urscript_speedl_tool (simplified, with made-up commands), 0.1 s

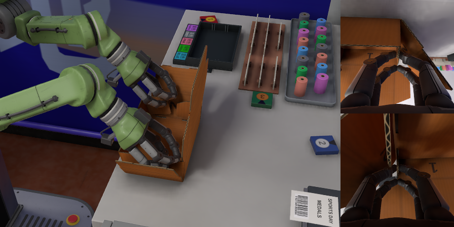R -7 742 746, 70 69 -16, 23 -1 97, 0, tips 18 -6 147, 18 8 147, -18 6 145, -18 -5 145. L -12 734 960, 71 68 -16, 21 0 98, 0, tips 18 6 146, 18 -8 146, -18 -5 146, -18 6 146. Base. Camera 805, 0 63 77, 100 1 0

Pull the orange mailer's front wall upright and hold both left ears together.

right: speedl(in_tool([0.000, 0.000, 0.000, 0.00, 0.00, 0.00]), a=5)
right: rq_move(255)
right: set_thumb([0.000, 0.000, 0.000])
right: set_index([0.000, 0.000, 0.000])
right: set_middle([0.000, 0.000, 0.000])
right: set_ring([0.000, 0.000, 0.000])
left: speedl(in_tool([-0.007, 0.004, 0.045, -0.03, 0.55, 0.02]), a=5)
left: rq_move(255)
left: set_thumb([0.000, 0.000, 0.000])
left: set_index([0.000, 0.000, 0.000])
left: set_middle([0.000, 0.000, 0.000])
left: set_ring([0.000, 0.000, 0.000])
set_base([0.000, 0.000, 0.00])
